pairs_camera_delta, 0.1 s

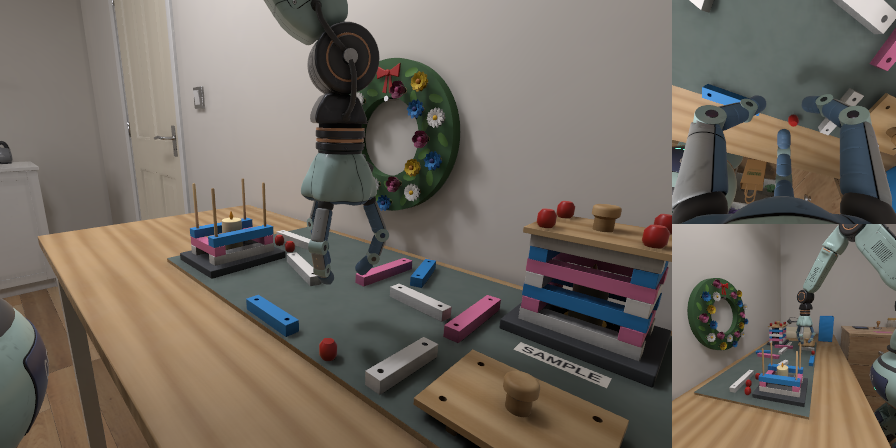R 3 54 497, -2 96 27, 57 23 -79, 47, tips 0 -32 147, 27 16 146, -27 16 147. Base. Camera 283, 1 -97 -25

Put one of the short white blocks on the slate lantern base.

position x=+33 y=+27 z=-36 rotation rx=-0.6 ry=-2.7 rz=-1.3 grip=+1 thumb thumb_x=+0 thumb_y=+0 thumb_z=+0 index index_x=+0 index_y=+0 index_z=+0 middle middle_x=+0 middle_y=-1 middle_z=+0 | base forward=+0 left=+0 turn_left=+0.0
